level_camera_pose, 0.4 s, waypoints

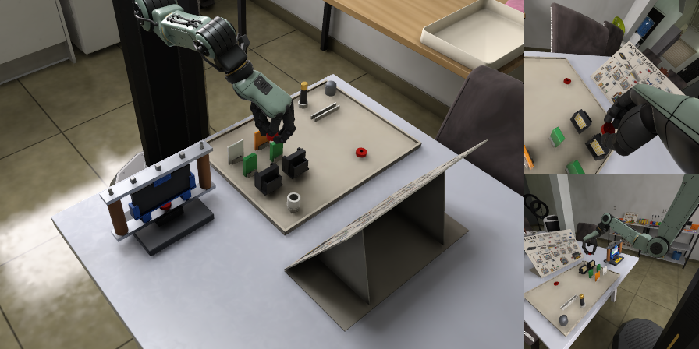R 29 843 972, 2 100 -1, 89 -2 -46, 20, tips 20 36 149, 31 75 150, 8 74 150, -14 52 67. Base. Camera 1778, 0 71 70, 100 -1 0
R507711493502600499589498454020t500500500i500500500m500500500r500500500 B500500500

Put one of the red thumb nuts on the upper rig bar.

R479700483502600500592499461006t501510498i499494498m500495498r500499501
